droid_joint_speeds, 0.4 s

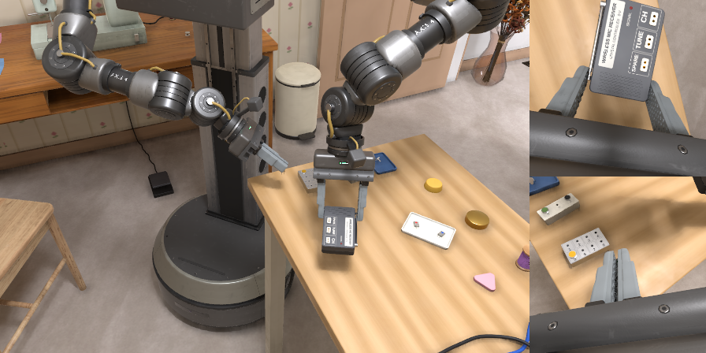R joints 51 -14 -99 82 -25 -21 -137, 277 327 82, -10 81 -58, 93 28 23, 3. L joints 62 82 -93 125 -52 -39 -44, 380 494 91, 36 14 -92, 26 -96 -5, 64. Torso joints 808. Camera 1016 612 714, -70 -31 -64, -40 92 0

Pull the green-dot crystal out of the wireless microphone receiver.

[-0.06, -0.03, -0.18, -0.10, 0.18, -0.10, -0.23, 1.00, 0.18, -0.23, -0.26, -0.11, -0.26, -0.30, 0.97, 0.51, -0.001]
